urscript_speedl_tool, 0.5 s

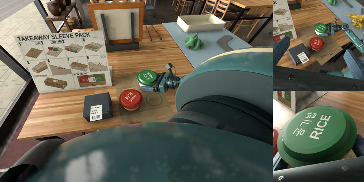R 65 450 421, -80 41 44, 48 0 88, 99. L -212 59 76, 46 49 74, 85 0 -53, 110. Base. Head -39 52. Camera 507, 0 79 62, 100 0 0

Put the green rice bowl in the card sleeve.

speedl(in_tool([-0.079, -0.105, -0.115, 0.18, 0.01, -0.09]), a=5) # right
rq_move(47) # right
speedl(in_tool([0.000, 0.000, 0.000, 0.00, 0.00, 0.00]), a=5) # left
rq_move(0) # left
set_base([0.000, 0.000, 0.000])
set_head([0.00, 0.00])
